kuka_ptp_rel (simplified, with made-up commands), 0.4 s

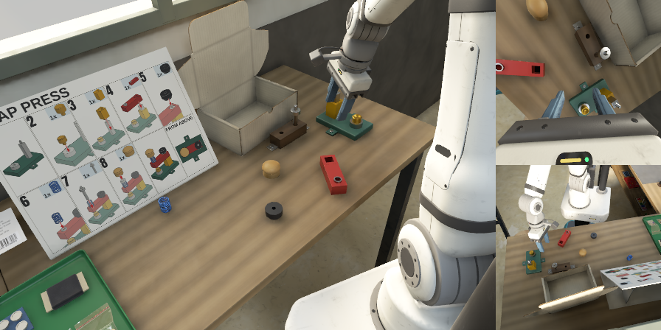R joints 17 11 119 13 38 68, 516 -105 112, 24 8 -97, 97 -9 23, 54. Torso joints 424. Camera -126 335 593, 72 -23 -65, -36 -93 -7

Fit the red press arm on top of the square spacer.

PTP_REL {A1 -3.56, A2 -3.83, A3 7.24, A4 -5.89, A5 -4.39, A6 -20.86}
